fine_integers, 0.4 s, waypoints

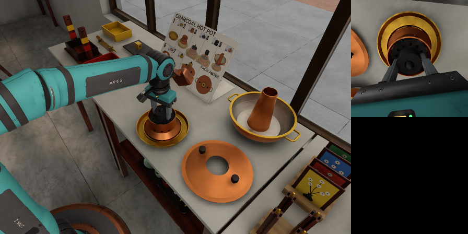R 613 4 893, 0 0 -100, -17 98 0, 56. Camera 176 -476 1545, 51 47 -72, 68 -74 -1
61297,414,89313,-2749,31280,27,5605

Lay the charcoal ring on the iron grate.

61298,412,89241,-2851,31260,25,6905
